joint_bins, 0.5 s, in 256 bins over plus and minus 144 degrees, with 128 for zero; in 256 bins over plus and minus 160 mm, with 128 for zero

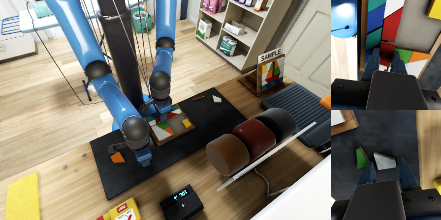R joints -5 26 73 0 -100 -80, 588 -172 822, -1 0 -100, 100 -9 -1, 46. L joints -32 15 92 0 -107 123, 454 -21 834, 0 0 -100, 100 1 0, 25. Torso joints 678. Base. Camera 836 -210 1449, -53 29 -80, 48 88 0

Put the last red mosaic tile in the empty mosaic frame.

128 128 127 128 130 128 125 128 128 127 128 129 128 53 128 128 128 128
